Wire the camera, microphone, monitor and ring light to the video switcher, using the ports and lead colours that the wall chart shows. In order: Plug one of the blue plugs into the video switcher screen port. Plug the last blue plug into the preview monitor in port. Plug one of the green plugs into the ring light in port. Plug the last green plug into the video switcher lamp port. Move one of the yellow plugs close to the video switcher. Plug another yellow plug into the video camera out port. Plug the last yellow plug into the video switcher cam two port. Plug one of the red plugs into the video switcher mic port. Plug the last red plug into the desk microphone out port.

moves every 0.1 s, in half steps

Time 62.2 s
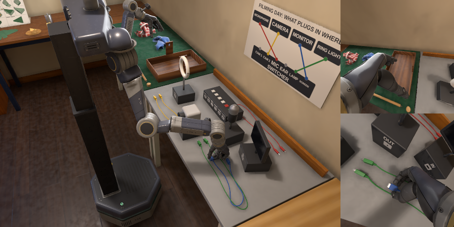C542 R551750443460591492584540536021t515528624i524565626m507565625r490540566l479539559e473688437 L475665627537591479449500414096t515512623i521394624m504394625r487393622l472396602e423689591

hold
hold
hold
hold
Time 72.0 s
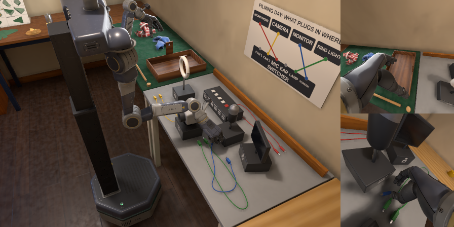C542 R555742466510599507579496439024t515528624i523566625m507566625r490540566l479539560e451697461 L475665627537591479449500414096t515512623i521394624m504394625r487393622l472396602e423689591

R493504520502476506500
R494506517502480506500
R496506512502486504500
R498504505501490502500
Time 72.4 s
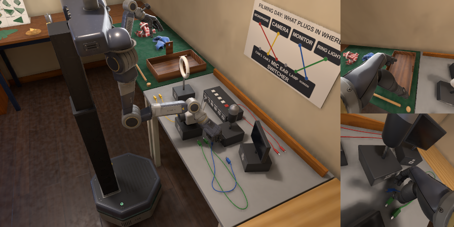C542 R554743470505599509587500451024t515528624i523566625m507567625r490540566l479539560e451697461 L475665627537591479449500414096t515512623i521394624m504394625r487393622l472396602e423689591

hold
R496500502
hold
hold
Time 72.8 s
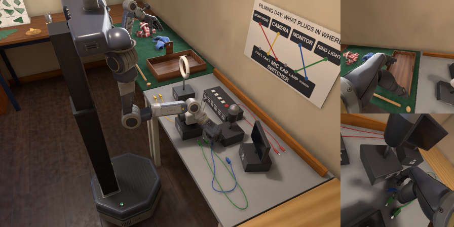C542 R554743470505599509588500452024t515528624i523566625m507567625r490540566l479539560e450697461 L475665627537591479449500414096t515512623i521394624m504394625r487393622l472396602e423689591

R499506498
R497514499
R497522499
R498524501
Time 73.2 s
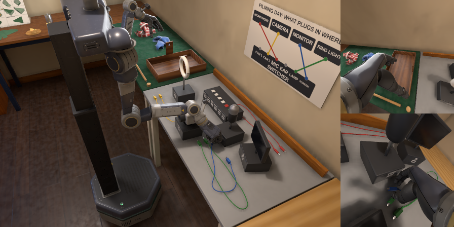C542 R554747470505599509588500452024t515528624i523566625m507567625r490540566l479539560e450697462 L475665627537591479449500414096t515512623i521394624m504394625r487393622l472396602e423689591

R498522501500502500500
R497516499
R497508499
hold
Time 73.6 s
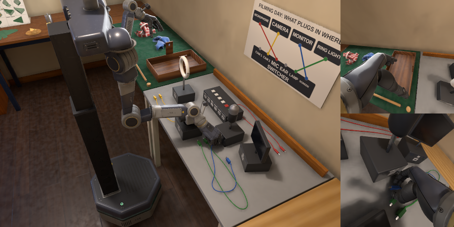C542 R554750470505599509587500451024t515528624i523566625m507567625r490540566l479539560e450697462 L475665627537591479449500414096t515512623i521394624m504394625r487393622l472396602e423689591

hold
Rt500504500i500498500m500496500
Rt500505500i500497500m500495500
R499500498m500495500
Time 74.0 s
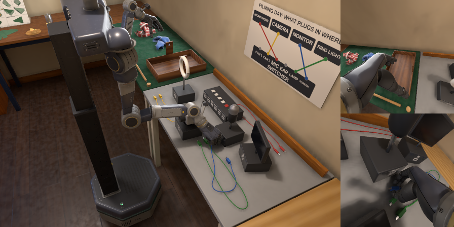C542 R554750470505599509587500451017t515531624i523564625m507563625r490540566l479539560e450697462 L475665627537591479449500414096t515512623i521394624m504394625r487393622l472396602e423689591

Rt500504500i500497500m500495500
Rt500499500i500497500m500500499
Ri500497500
R497496499i500497501m500501500
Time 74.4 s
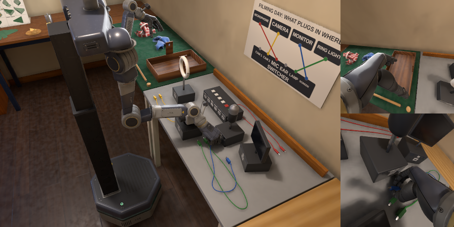C542 R554750470505599509587500451016t515531624i523560625m507562625r490540566l479539560e450697462 L475665627537591479449500414096t515512623i521394624m504394625r487393622l472396602e423689591

R497488499i500497500
R497476499i500495500m500501500
R499462498i500494500
R500456500
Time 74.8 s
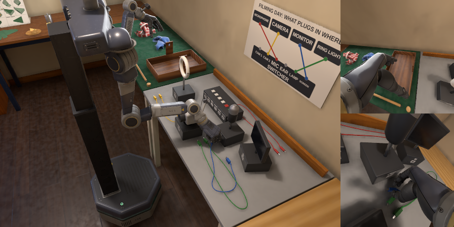C542 R554744470505599509587500451014t515530624i523555626m507563625r490540566l479539560e450697462 L475665627537591479449500414096t515512623i521394624m504394625r487393622l472396602e423689591

R497470499i500495500
R497488499t501508498i499497498m499496499r500500499l500500499
Rt500503500i500497499m500497500r500501500l500501500
Rt500504500m500496500r500501500l501500500
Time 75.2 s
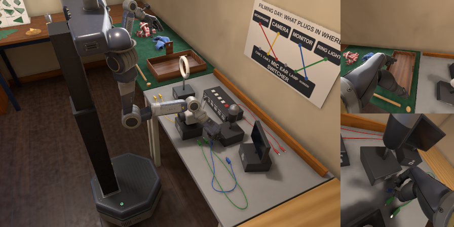C542 R554741470505599509587500451006t515535624i523551625m506560625r490540566l479539559e451697462 L475665627537591479449500414096t515512623i521394624m504394625r487393622l472396602e423689591

Ri501500501m500497501r500500501
Rt500503501m500496501
Rt500504500m500496500
R499500498t500504500m500495500r500500499
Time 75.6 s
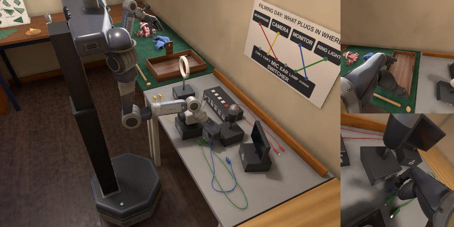C542 R554742470505599509587500451000t515538624i524551625m506556625r490540567l479539560e451697462 L475665627537591479449500414096t515512623i521394624m504394625r487393622l472396602e423689591

Rt500505500m500494500
Rt500504500
R497500499t500503499i499498499m500498499
Rt501511496i498494498m499495497r500500498l500501498
Rt501509497i499496499m499497498l500500499
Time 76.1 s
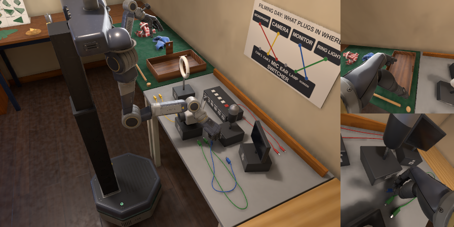C542 R554742470505599509587500451000t515542624i523550625m506551625r490540565l479539559e451697462 L475665627537591479449500414096t515512623i521394624m504394625r487393622l472396602e423689591

Rt500499499i500504500m500504500r500500499
Rt500488501i501512501m501513501r500500501l500500501
Rt500485500i502515500m501515500r500500502
Rt500488501i500512500
